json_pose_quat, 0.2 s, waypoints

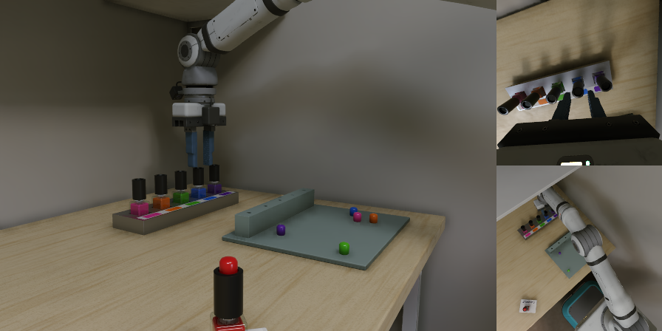R 780 -139 105, -1 0 -100, -21 -98 0, 32. Camera 239 583 225, 50 -85 -14, -86 -51 1
{"arm": {"position": [0.780, -0.139, 0.105], "rotation": [0.001, -0.994, 0.105, 0.004], "gripper": 0.032}}

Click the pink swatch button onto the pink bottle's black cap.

{"arm": {"position": [0.746, -0.144, 0.103], "rotation": [0.001, -0.994, 0.109, 0.004]}}
